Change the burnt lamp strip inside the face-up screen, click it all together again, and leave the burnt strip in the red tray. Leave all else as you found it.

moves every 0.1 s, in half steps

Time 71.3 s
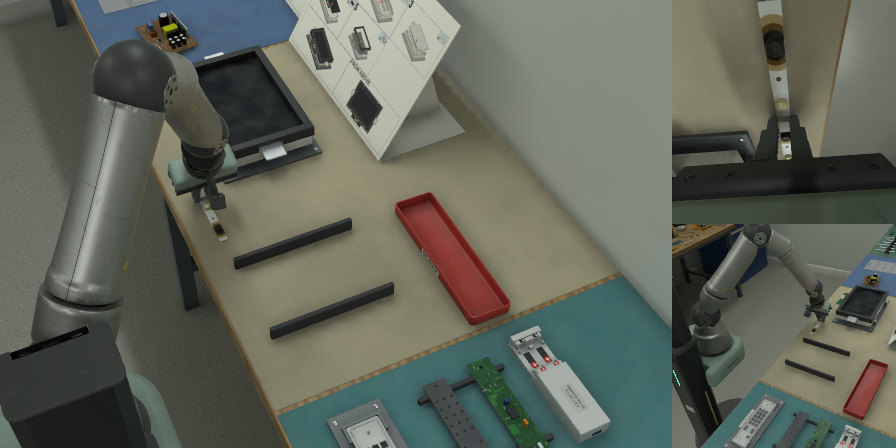C548 R440807541485594531409500457013e441681467

R500458500
R500448500
R500450500
R500448500e474478476
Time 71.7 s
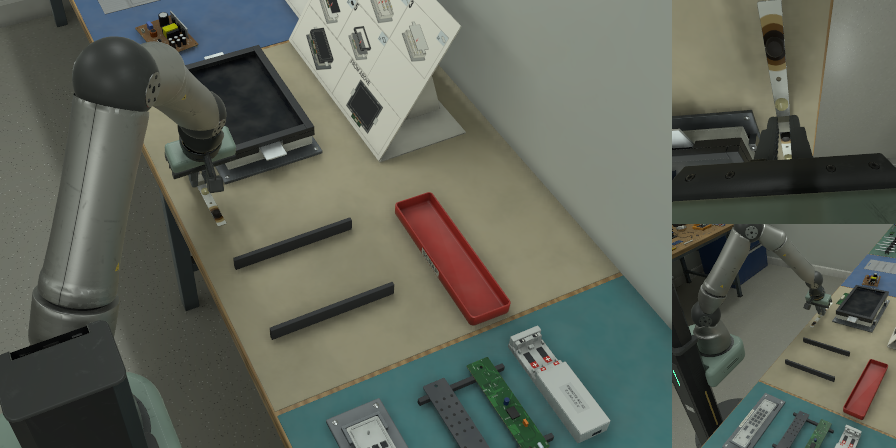C548 R440795541486594531409500458013e437676462

R500450502
R503454509498504500500
R505462517498510500500
R509476534500520500500
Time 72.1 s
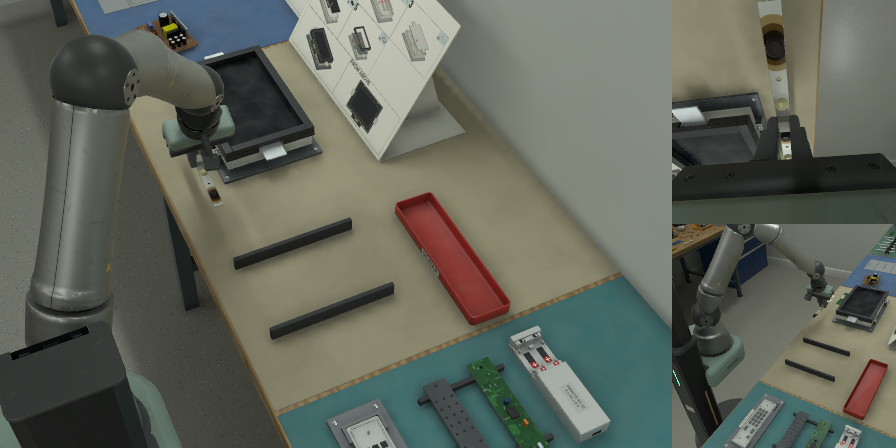C548 R441786544487594531407500463013e432672458

R515488549502530500500
R518496555500534500500
R517500557500536500500
R517500557500536500500
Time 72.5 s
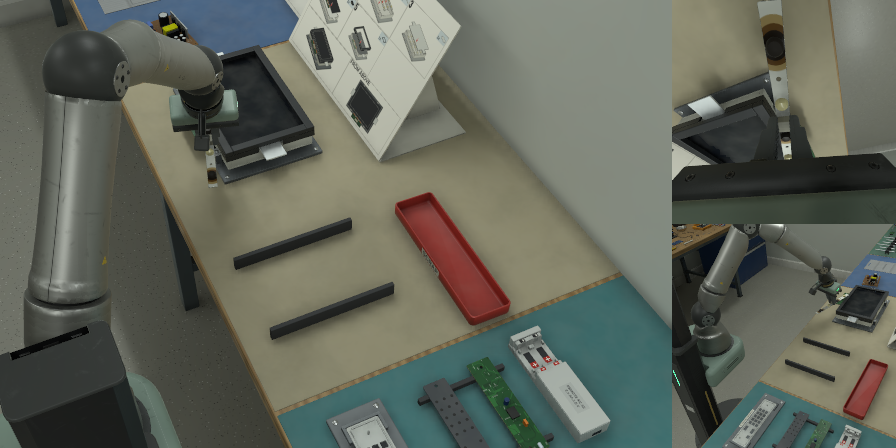C548 R445785556496594534401500488013e427676465

R518500555500536498500
R516500555502536498500
R516500555502536500500
R518500555500536500500
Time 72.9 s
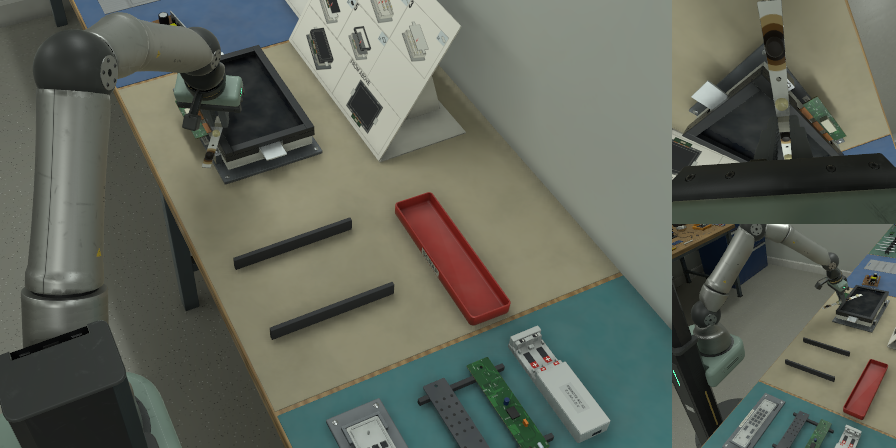C548 R448785568505594534401500516013e421682474

R518500555500536500500
R516500555500536500500
R518500553500538500500
R518500555500538498500
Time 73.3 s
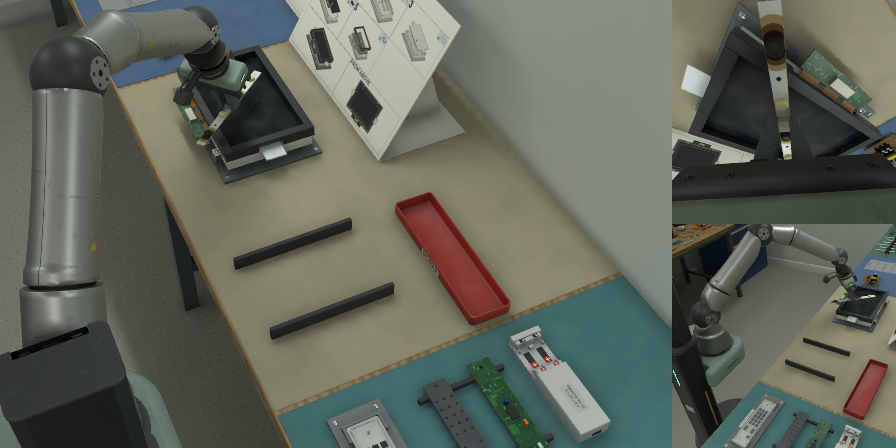C548 R452785581515594530410500543013e415692484

R518500555502536498500
R516502553502534500500
R516506549500532500500
R512514538500524500500
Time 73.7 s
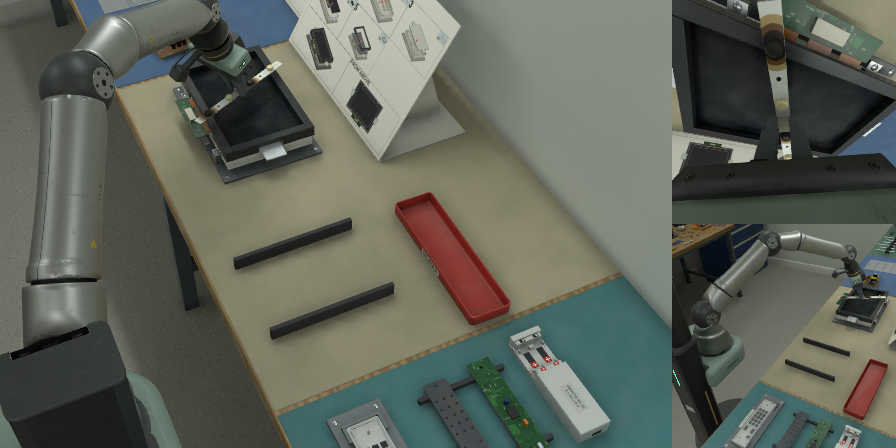C548 R456786592522594526423500564013e413705494

R506520523502514500500
R504512511502506500500
hold
R500500500
hold
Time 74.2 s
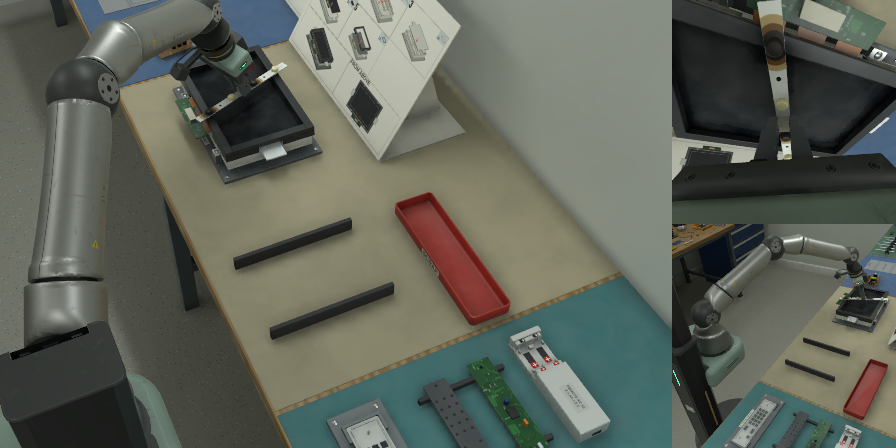C548 R456788594523594525426500568013e413710497

R500502500
R500510500
R500518500
R500518500
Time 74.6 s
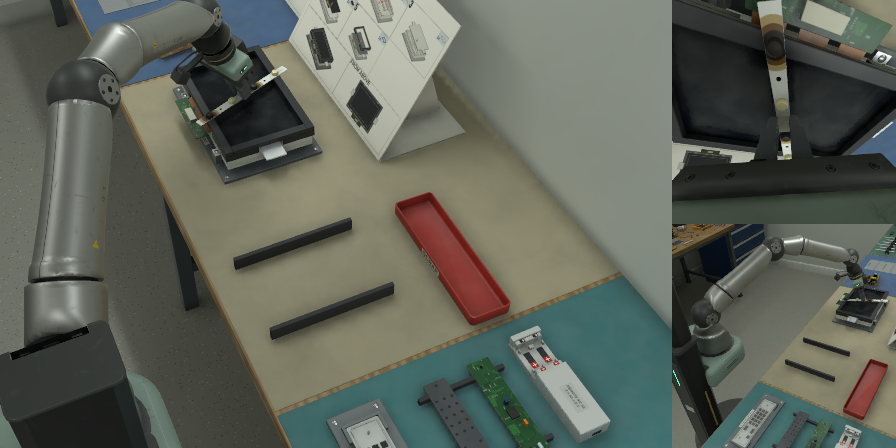C548 R456791594523594526426500568013e413711497

R500514500
R502520502
R502526502
R504532503
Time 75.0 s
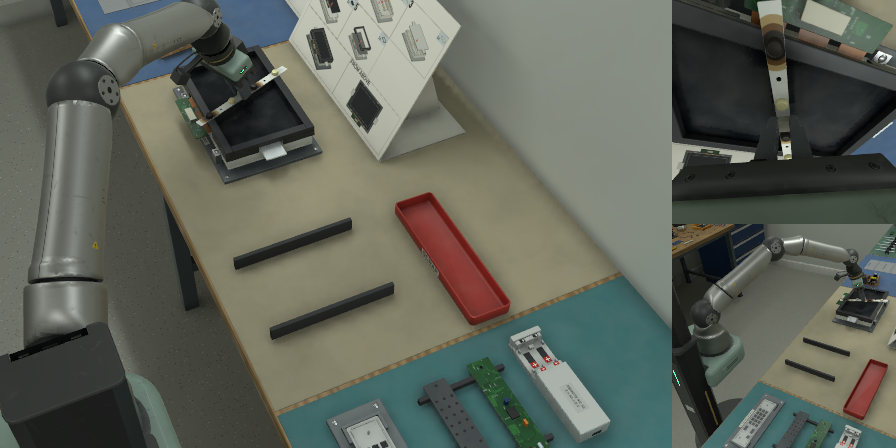C548 R456791594523594526426500567013e413712497

R504536503
R504542503
R503548505
hold
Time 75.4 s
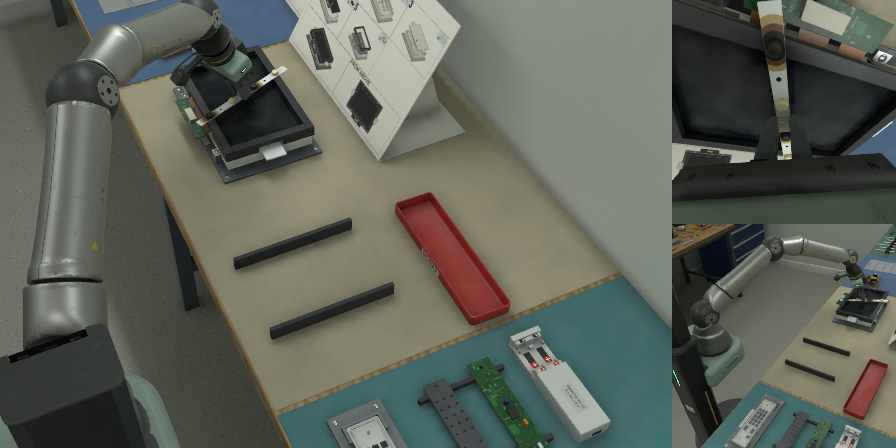C548 R456791594524593527426499567013e413712497

hold
R505552505
R505554505
R505556505
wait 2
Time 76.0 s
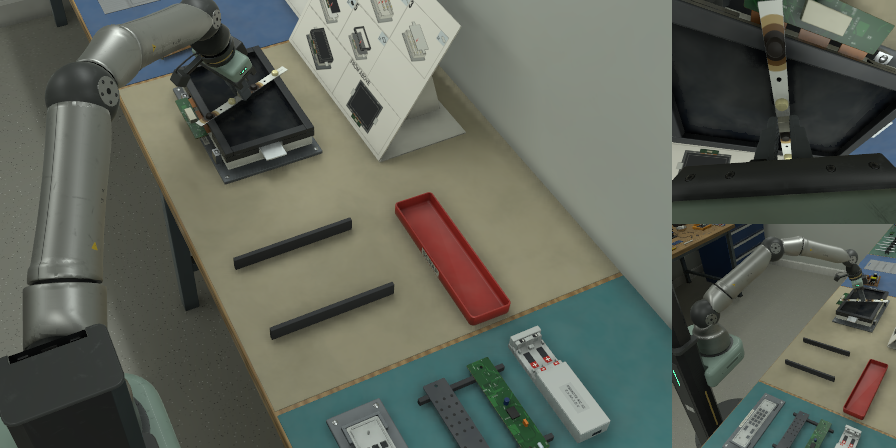C548 R456791594524593527426499567013e413712497

R504532503
R502510498
R505490495
R512472488498498502500
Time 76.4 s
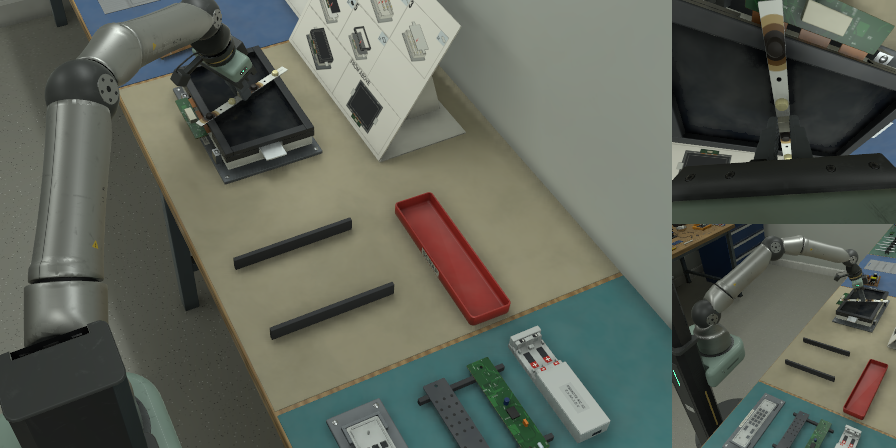C548 R457791594523594526426500567013e413711497

R531468469500490500500
R551480449500482500500
R567492438500476500500
R573498433498474500500
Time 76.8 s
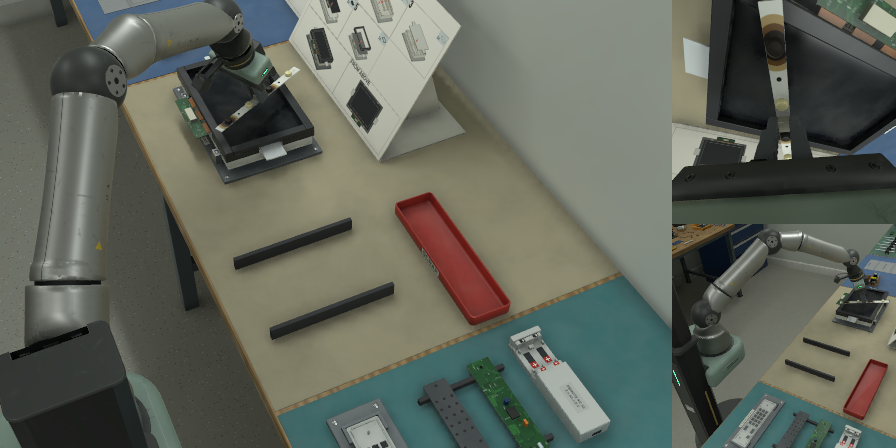C548 R467786584520594529418500558013e420700490

R574500429498474500500
R574500429500474500500
R574500429500474500500
R574500429500472500500
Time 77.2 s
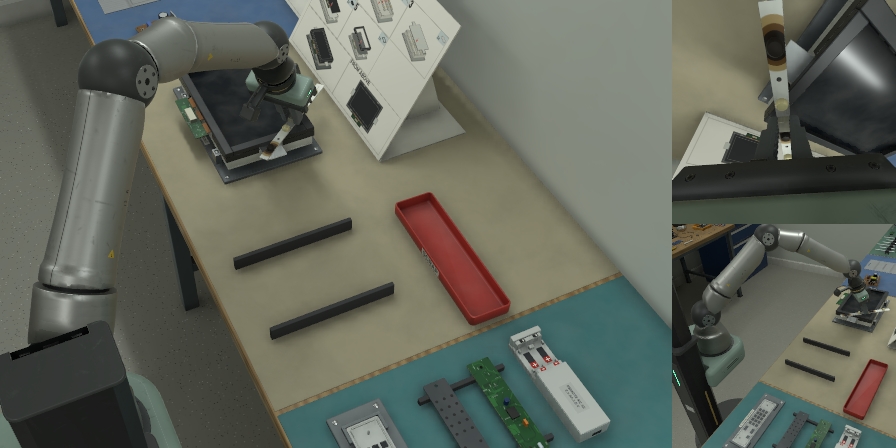C548 R483786568514594532408500540013e433690480

R574500429500472500500
R576500429500474500500
R574500431498474502500
R574500429498472502500
